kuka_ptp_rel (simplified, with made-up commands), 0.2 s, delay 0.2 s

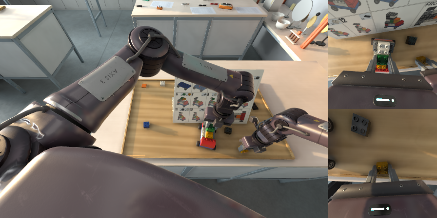R joints 89 45 -123 93 -57 -2 107, 469 -258 29, 0 0 -100, 51 -86 0, 31. L joints 94 -4 -113 74 -68 10 -2, 474 -68 112, 0 0 -100, 17 -99 0, 31. Torso joints 884. Base. Head 24 56. Camera 122 26 683, 51 23 -83, 40 -92 0

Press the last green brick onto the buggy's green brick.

R: PTP_REL {A1 0.02, A2 -0.03, A3 0.01, A4 -0.08, A5 -0.03, A6 0.09, A7 -0.04}
R: GRIP(19.3)
L: PTP_REL {A1 -0.01, A2 -0.61, A3 -1.51, A4 -0.50, A5 1.41, A6 0.61, A7 0.31}
L: GRIP(18.6)
